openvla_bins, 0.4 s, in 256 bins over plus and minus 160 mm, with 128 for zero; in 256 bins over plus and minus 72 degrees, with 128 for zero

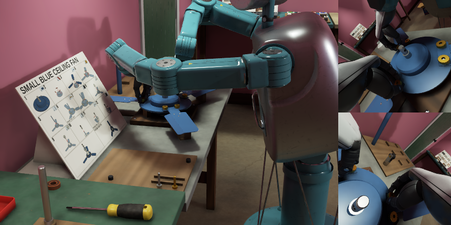R 28 -84 1721, 2 93 36, -17 -35 92, 11, tips 15 34 125, 24 60 125, 5 60 124. L -100 -55 1653, 2 93 37, -53 32 -78, 10, tips 16 -34 124, 23 -59 125, 6 -58 125. Base. Camera 616, -2 -93 -36

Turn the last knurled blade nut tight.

128 128 128 128 114 122 40 126 118 131 129 134 130 128 133 129 127 128 128 127 114 123 39 129 140 132 129 120 130 128 122 130 128 128 128
